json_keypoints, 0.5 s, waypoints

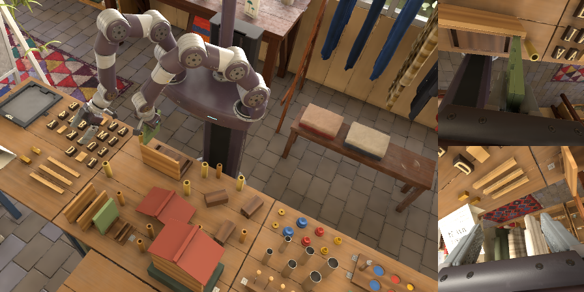R 461 -378 235, 64 -30 -71, 42 91 0, 94. L 278 -156 234, -24 -15 -96, 1 -99 15, 18. Base. Camera 982 500 1352, -55 -26 -80, -49 87 6
{"right": {"points": [383.7, -342.4, 319.5, 436.5, -430.0, 234.8, 484.9, -326.8, 234.9]}, "left": {"points": [307.2, -138.7, 348.7, 278.4, -174.9, 236.4, 278.0, -137.5, 230.8]}, "base": [0.0, 0.0, 0.000]}

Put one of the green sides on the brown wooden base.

{"right": {"points": [383.5, -342.3, 319.6, 436.4, -429.9, 234.9, 484.8, -326.7, 235.1]}, "left": {"points": [308.0, -160.6, 345.2, 279.4, -181.1, 229.6, 279.1, -152.2, 228.2]}, "base": [-0.1, 0.0, 0.000]}
